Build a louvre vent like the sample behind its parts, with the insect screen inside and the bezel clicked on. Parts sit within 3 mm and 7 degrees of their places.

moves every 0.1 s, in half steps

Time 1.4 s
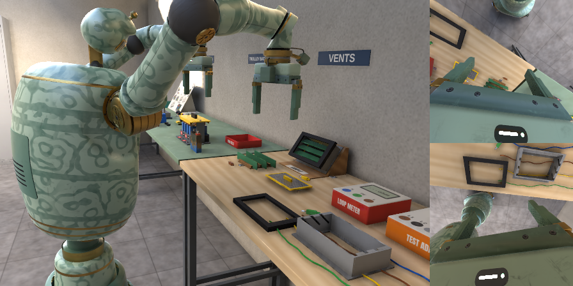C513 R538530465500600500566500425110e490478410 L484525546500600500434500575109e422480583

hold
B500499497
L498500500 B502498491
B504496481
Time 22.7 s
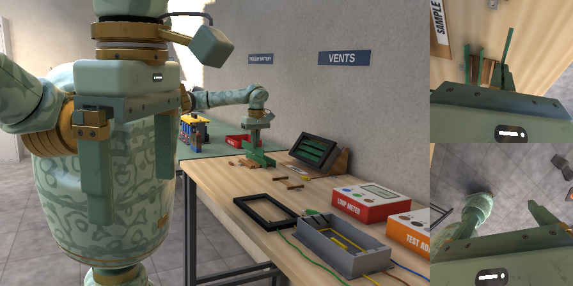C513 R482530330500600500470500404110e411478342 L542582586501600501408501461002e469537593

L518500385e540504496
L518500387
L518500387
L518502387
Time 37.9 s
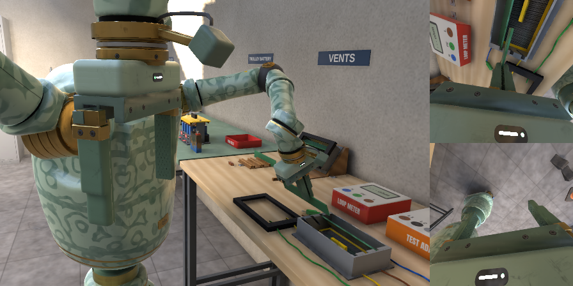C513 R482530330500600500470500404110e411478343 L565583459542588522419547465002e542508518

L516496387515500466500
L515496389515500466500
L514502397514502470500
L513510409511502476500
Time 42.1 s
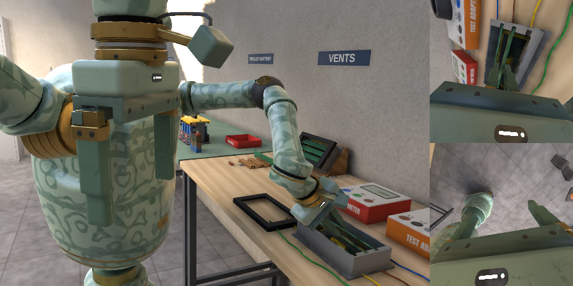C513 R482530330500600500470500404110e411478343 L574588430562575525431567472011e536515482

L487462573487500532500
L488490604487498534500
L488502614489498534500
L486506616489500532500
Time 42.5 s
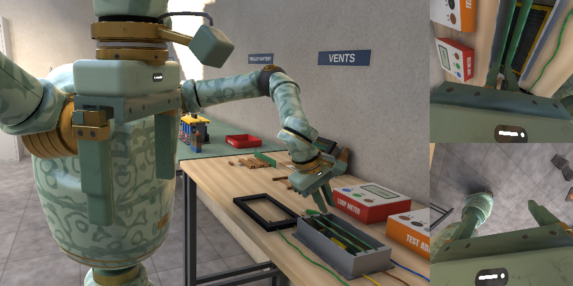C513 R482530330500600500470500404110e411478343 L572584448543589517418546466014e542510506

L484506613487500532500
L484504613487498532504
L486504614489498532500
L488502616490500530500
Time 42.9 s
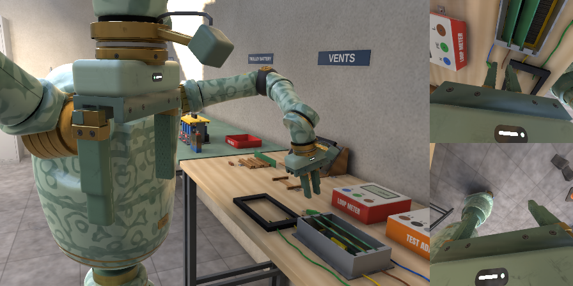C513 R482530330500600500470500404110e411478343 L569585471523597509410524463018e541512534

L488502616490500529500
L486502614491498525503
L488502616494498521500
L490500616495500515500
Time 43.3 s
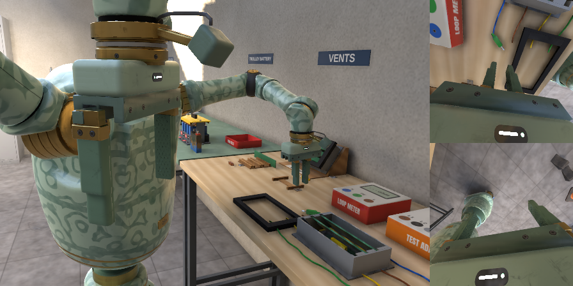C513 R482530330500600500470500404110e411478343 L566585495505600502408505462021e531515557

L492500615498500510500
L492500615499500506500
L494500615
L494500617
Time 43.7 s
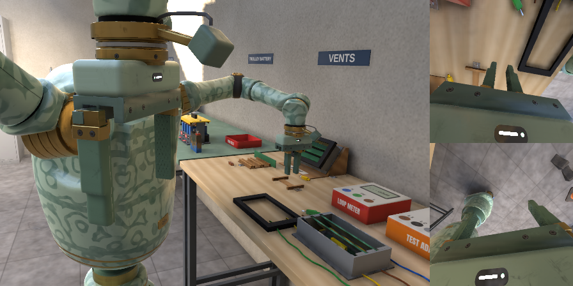C513 R482530330500600500470500404110e411478343 L565585519500600499407500462021e518519574

L494500617
L494500617
L496498616
L496500616
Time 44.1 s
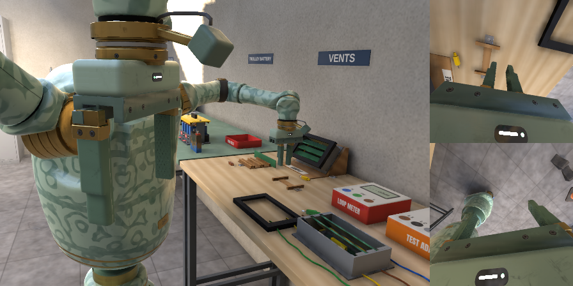C513 R482530330500600500470500404110e411478343 L563585543500600499407500462021e503524584

L496500616
L496500618
L498498618
L496498618
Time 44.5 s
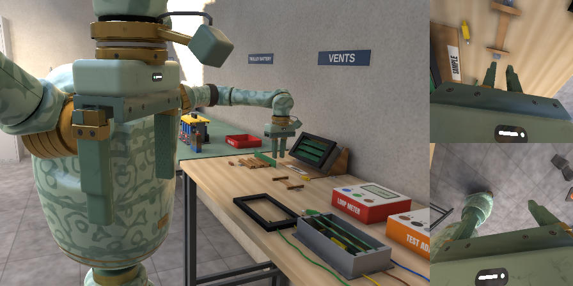C513 R482530330500600500470500404110e411478343 L562585567500600499407500462021e493530589

L495498620
L495500620
L495500620e488510499
L496504618
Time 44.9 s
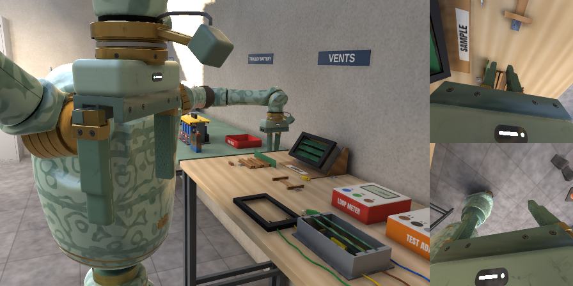C513 R482530330500600500470500404110e411478343 L560585591500600499407499462021e488532590

L498508616
L497512604
L497512583504500499500
L499510555
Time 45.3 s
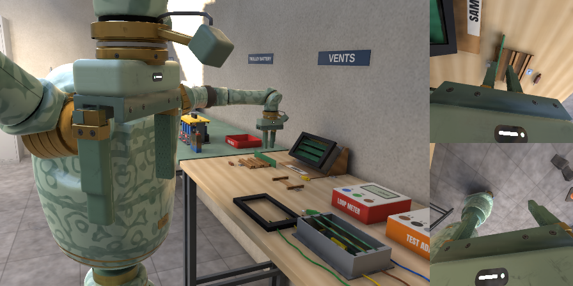C513 R482530330500600500470500404110e411478343 L559588612500600499407500462021e490531590

L501504527
hold
hold
hold
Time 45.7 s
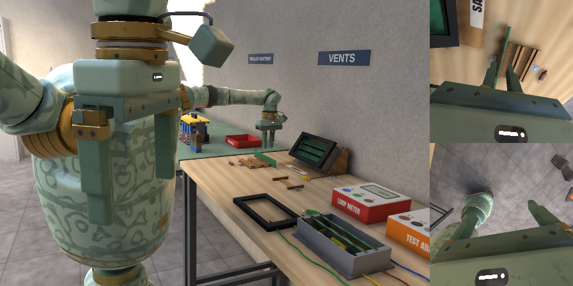C513 R482530330500600500470500404110e411478343 L559589615500600500407500462021e491530589

hold
hold
L500500498
hold
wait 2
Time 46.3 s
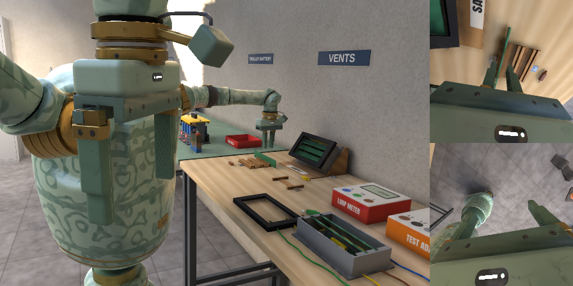C513 R482530330500600500470500404110e411478343 L559589615500600500407500462021e491530589

L498516498
L496534497
L496542499
L498538500500500498500
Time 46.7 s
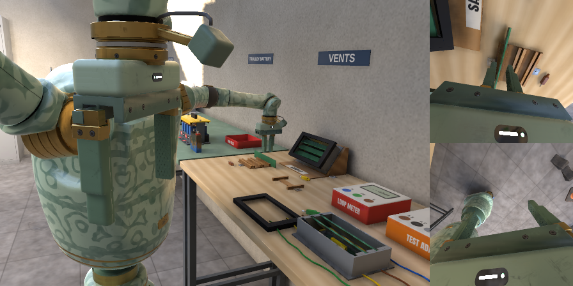C513 R482530330500600500470500404110e411478343 L559594614500600500407500462021e492531589

L500534500
L500528500
L500516500
hold
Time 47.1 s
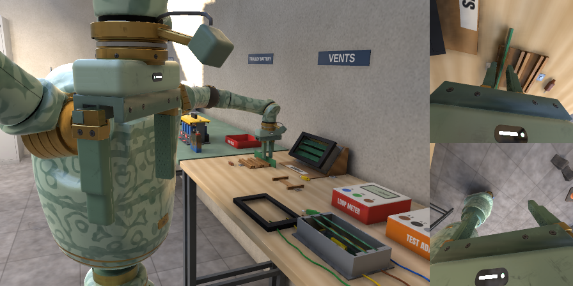C513 R482530330500600500470500404110e411478343 L559600614501600501407501462021e492531589

L498500500
L498500500500500500478
hold
hold
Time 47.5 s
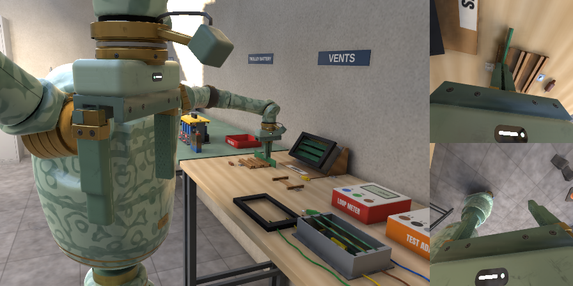C513 R482530330500600500470500404110e411478343 L559600614501600501407501462003e492531589

hold
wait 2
L500470500
L501438496
L500414480
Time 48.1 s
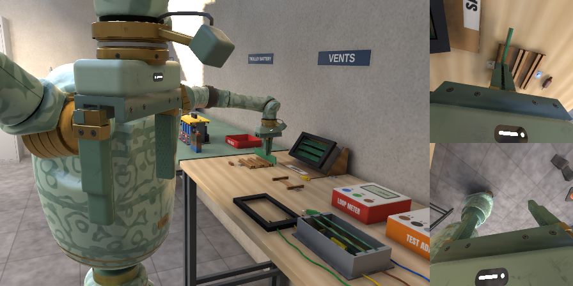C513 R482530330500600500470500404110e411478343 L559594614501600500407501462002e491531590

L499412457
L498436424
L497470397
L496492383e492508500
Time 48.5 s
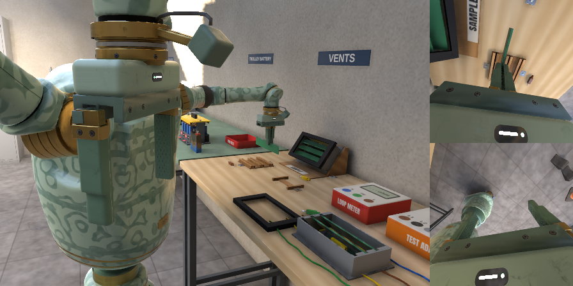C513 R482530330500600500470500404110e411478343 L559582600501600501407502462002e487531591

L497500379498498502500e500510498
L497502379
L495502376
L495502378
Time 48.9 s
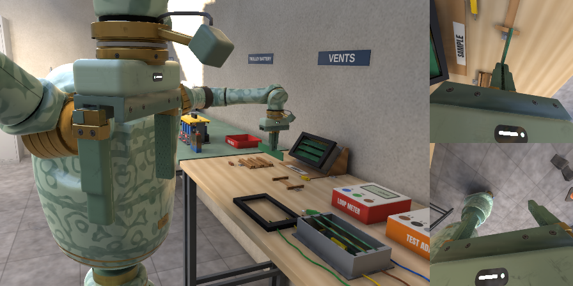C513 R482530330500600500470500404110e411478343 L559582576501600501408501461002e488532591

L495502378
L494502380498498502500
L494502380
L495502378
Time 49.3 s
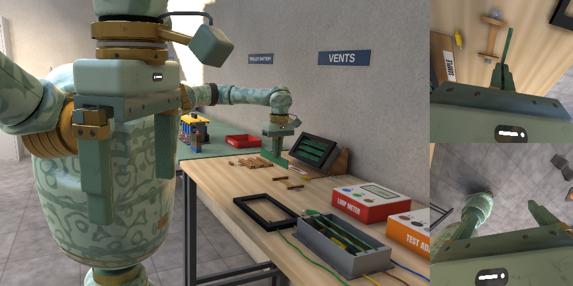C513 R482530330500600500470500404110e411478343 L558582551501600501408501460002e496528588

L495500378
L495502378e569468461
L497502379e575464452
L496502381498498500500
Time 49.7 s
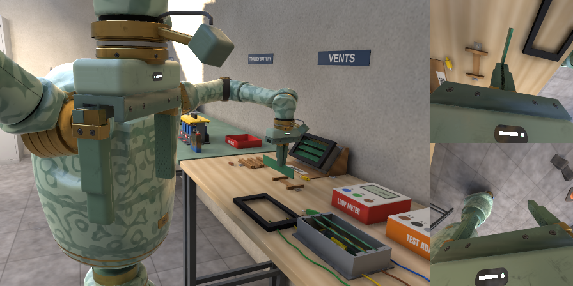C513 R482530330500600500470500404110e411478343 L558582526501600501408501461002e510521580

L494502380
L497502379501500496500
L498502381504500491500
L498500381507500485500
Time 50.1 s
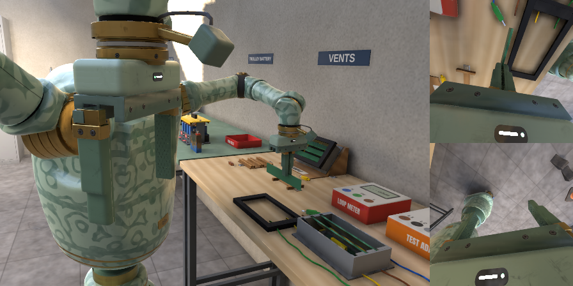C513 R482530330500600500470500404110e411478343 L558583502504600503408505460002e526517565

L500500382508500479500
L502502382512500474500e561478382
L504500384512500470500e552476368
L504498384515500468500e541474355
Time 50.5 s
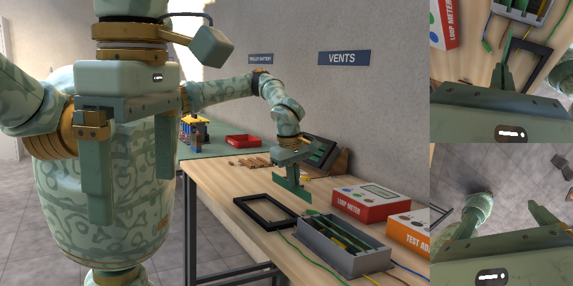C513 R482530330500600500470500404110e411478343 L559583478521597512411524461002e539513541

L504498384515502466500
L503500386518502465500
L505498387516500464500
L505496387515500466500
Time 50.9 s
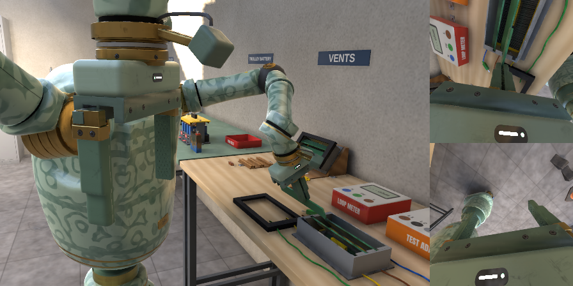C513 R482530330500600500470500404110e411478343 L561583454544587523420549465002e542509509

L503496386515502466500
L504502395514502470500
L502510404511500476500
L502518423508500483500
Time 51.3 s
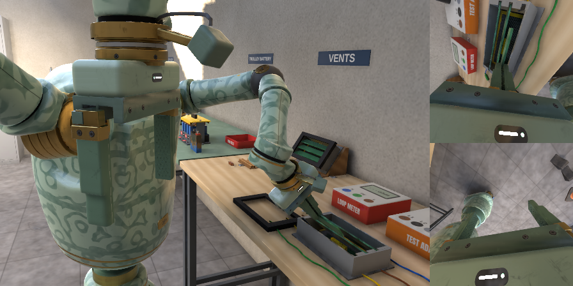C513 R482530330500600500470500404110e411478343 L562583432560574532432568471002e534511479

L499522445504502491500
L500516471501502496500
hold
hold
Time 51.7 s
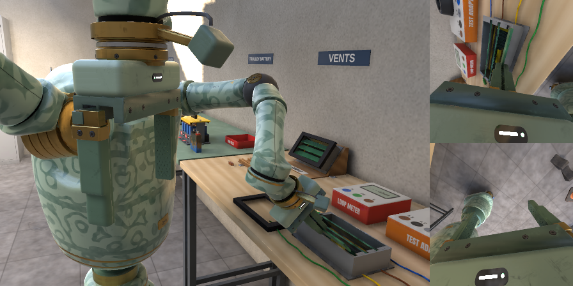C513 R482530330500600500470500404110e411478343 L562587424563570532435571473002e529515471

hold
hold
hold
L505504503
L511508504
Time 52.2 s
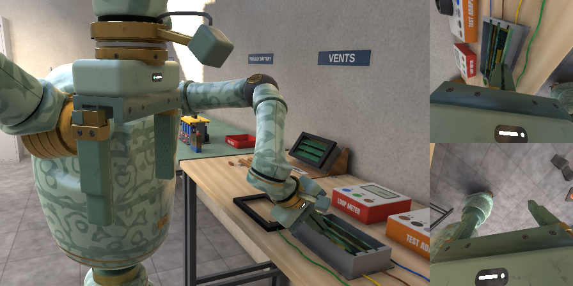C513 R482530330500600500470500404110e411478343 L562587424563570532435571473002e530515471

L515512505
L515514507
L511512504
L510510502
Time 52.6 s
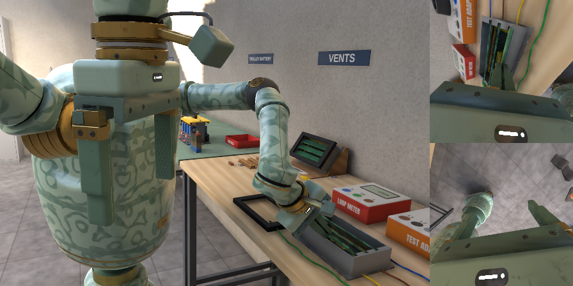C513 R482530330500600500470500404110e411478343 L565590425563571532435571473002e531518472

L510510500
L510510502
L509508504498504500500
L507508506495506497500
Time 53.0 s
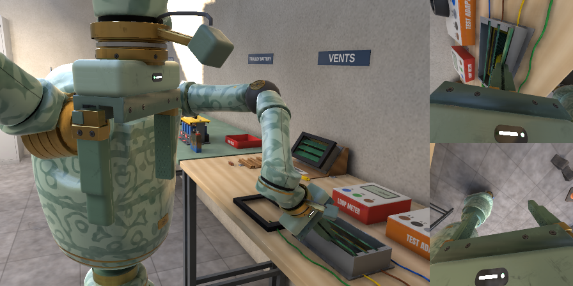C513 R482530330500600500470500404110e411478343 L567592426564571531435571474002e531519472

L505506507495506497500
L505506507494506499500
hold
hold
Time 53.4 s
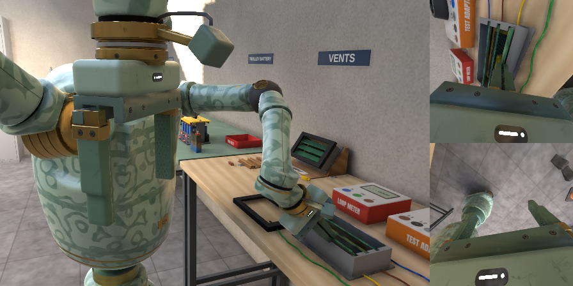C513 R482530330500600500470500404110e411478343 L568593427565571526434571473002e533520476

hold
L500498500500500500510
L500498500500500500506
L496496499
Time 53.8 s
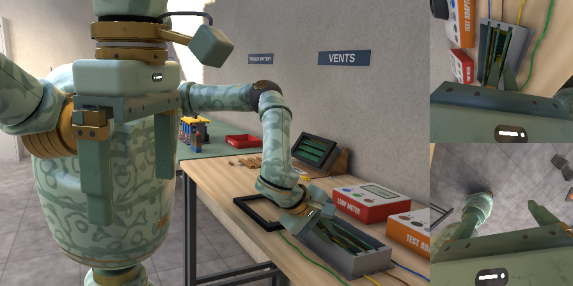C513 R482530330500600500470500404110e411478343 L568593427565571526434571473007e533520476

L485484495
L473468492500500502500
L474452499495500513500
L481448512491500525507
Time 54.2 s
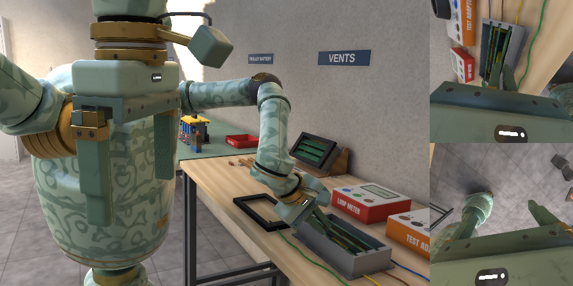C513 R482530330500600500470500404110e411478343 L564586426561575525430566472007e533515476

L487466550487498532500e540480590
L488490587487498534507e548492622
L489504610487498532500
L488506614487498532506
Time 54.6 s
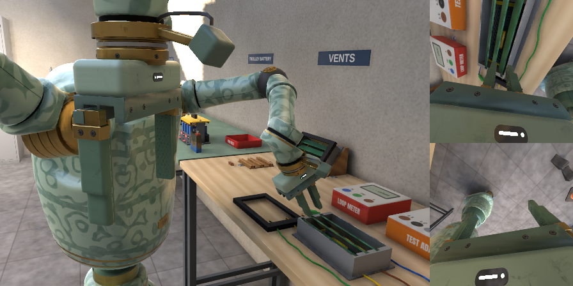C513 R482530330500600500470500404110e411478343 L561584443543589517418546466027e541511499

L487506612489498532500
L487506612489500532506
L487508612489500532500
L485510611487498532503
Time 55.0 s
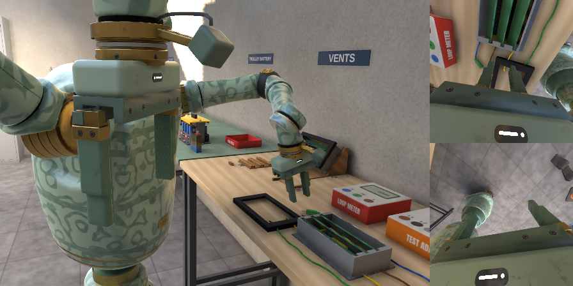C513 R482530330500600500470500404110e411478343 L559585466522597508410524463036e542514528

L486518607487498532500
L487526601490498530500
L491530582493500525500
L492526560494500517500
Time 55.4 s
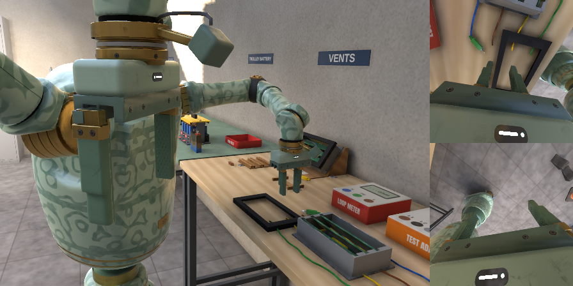C513 R482530330500600500470500404110e411478343 L557590485503600501408503462036e536520551

L495514532
L498504512499500504500
hold
hold
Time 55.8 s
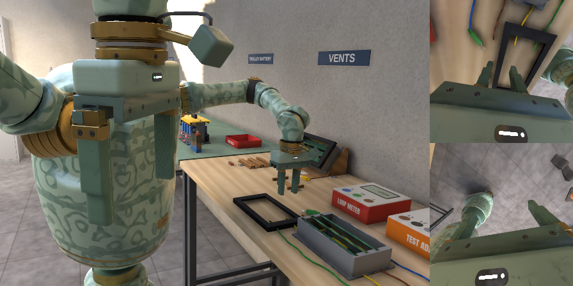C513 R482530330500600500470500404110e411478343 L556591488500600500408500462036e534521555

L499524504
L498548508500498500500
L498558508
L499552506
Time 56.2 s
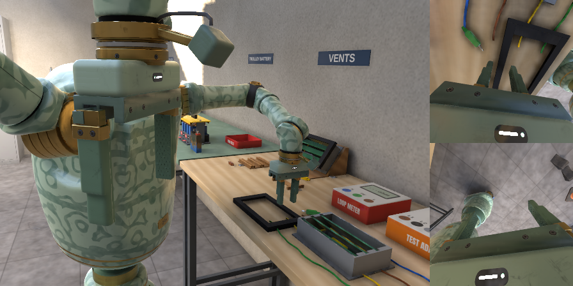C513 R482530330500600500470500404110e411478343 L556601489500600500408500461036e534525555

L498544502
L498536500500500498500
L500520500
hold
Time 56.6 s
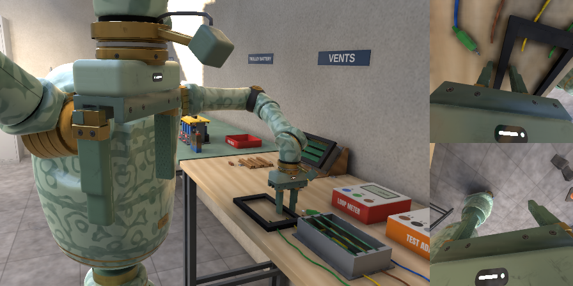C513 R482530330500600500470500404110e411478343 L556607489500600500408500461036e535529554

L500500502
L500500502500500500464
hold
hold
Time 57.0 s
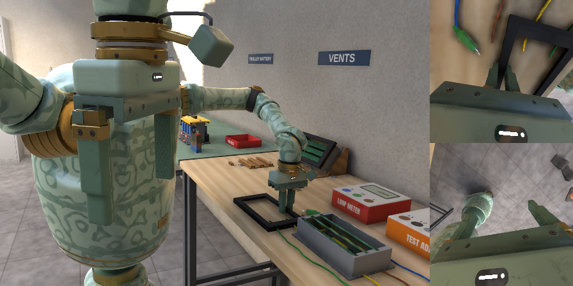C513 R482530330500600500470500404110e411478343 L556607489500600500408500461015e534529554

L498498500
hold
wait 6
L498468500
L500438498
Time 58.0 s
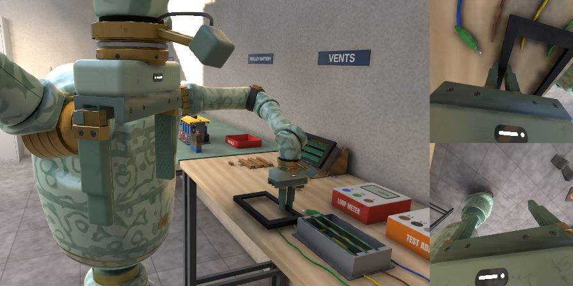C513 R482530330500600500470500404110e411478343 L556603489501600500408501461015e534528554

L506410491
L515402479
L535424450
L553456423
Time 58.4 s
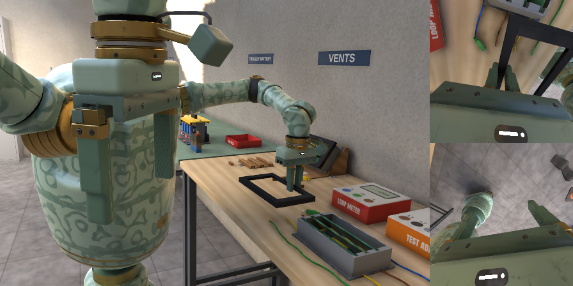C513 R482530330500600500470500404110e411478343 L561587482500600500408500461015e536520551

L564484407
L567494404
L565500403
L566500401498502498500
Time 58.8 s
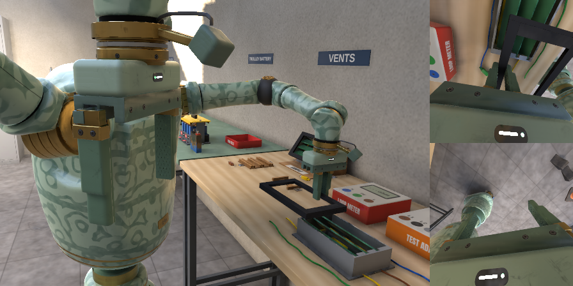C513 R482530330500600500470500404110e411478343 L575585462499600500408499461015e543519529

L568500402
L566502408
L555500424
L541500443
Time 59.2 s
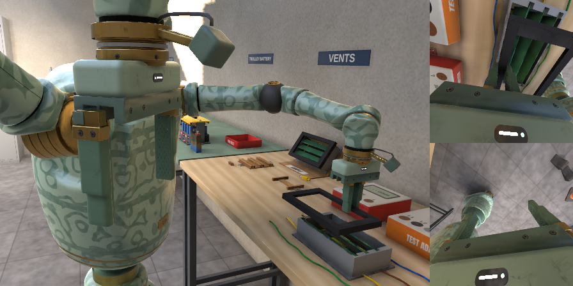C513 R482530330500600500470500404110e411478343 L587585445499600500408499462015e544522504

L523500470499502496500
L508500489
hold
hold
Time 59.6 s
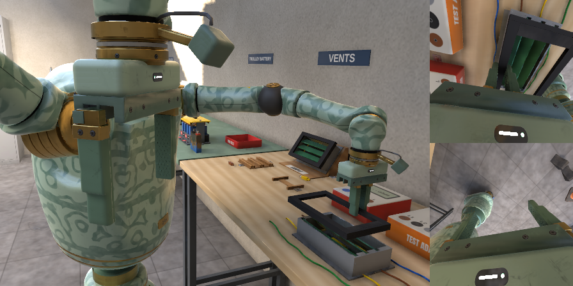C513 R482530330500600500470500404110e411478343 L589585442501600500407500462015e542523497

hold
hold
L500500502
hold
L500500502
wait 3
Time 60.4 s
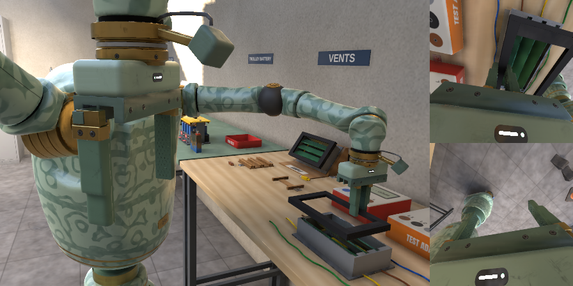C513 R482530330500600500470500404110e411478343 L589586442501600500407500462015e542523497

L506508489
L512520480
L515528477
L514526481500500500500
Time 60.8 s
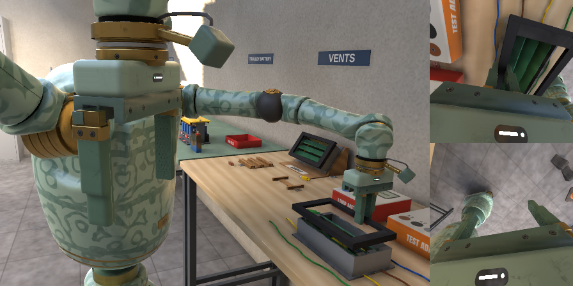C513 R482530330500600500470500404110e411478343 L592590438500600500407500462015e541527490

L509524488
L503520496
L500518500
L500514502
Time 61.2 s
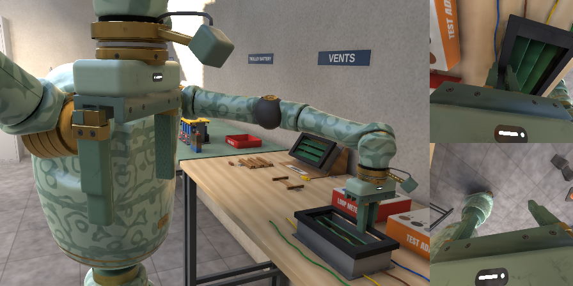C513 R482530330500600500470500404110e411478343 L593595437500600500407500462015e538531485

L498508500
hold
hold
hold
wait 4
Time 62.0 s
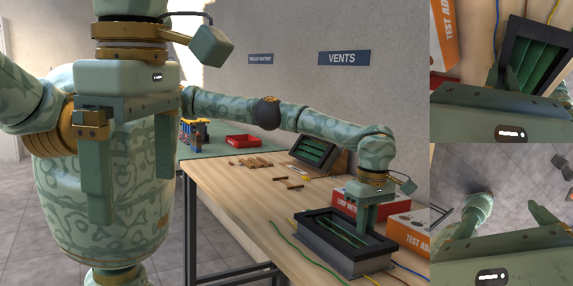C513 R482530330500600500470500404110e411478343 L592596437500600500407500462015e538531484

L500498502500500500513
hold
hold
L498498500
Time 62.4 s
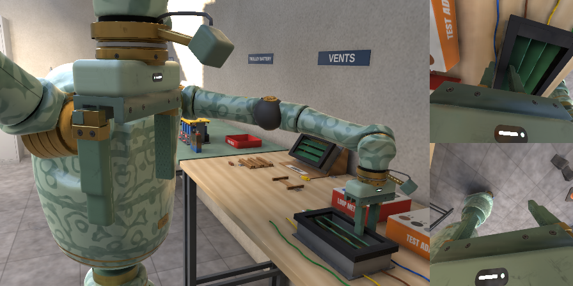C513 R482530330500600500470500404110e411478343 L593596437500600500407500462028e538531485

L496488499500500500512
L496468501
L482460500500500500540
L455470499500500500540
